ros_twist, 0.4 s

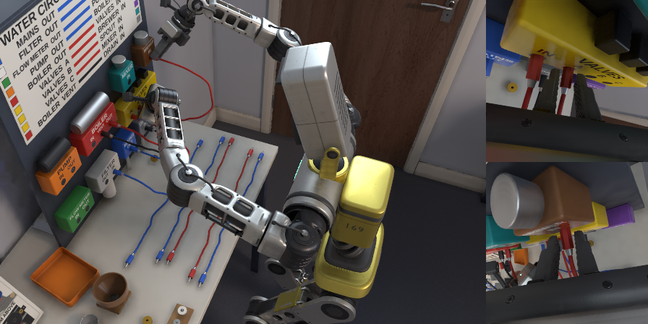R 640 -235 344, 51 42 -75, 0 -87 -49, 21. L 640 -117 225, 62 -39 -68, 0 -87 49, 21. Base. Camera -33 853 1265, 22 -63 -75, -94 -35 2

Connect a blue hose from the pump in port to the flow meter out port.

right_twist: {linear: {x: -0.032, y: -0.018, z: 0.030}, angular: {x: -0.01, y: -0.01, z: -0.01}}
right_gripper: {position: 0.021}
left_twist: {linear: {x: -0.034, y: 0.017, z: 0.034}, angular: {x: 0.00, y: 0.01, z: 0.03}}
left_gripper: {position: 0.021}
cmd_vel: {linear: {x: -0.001, y: 0.000}, angular: {z: -0.001}}
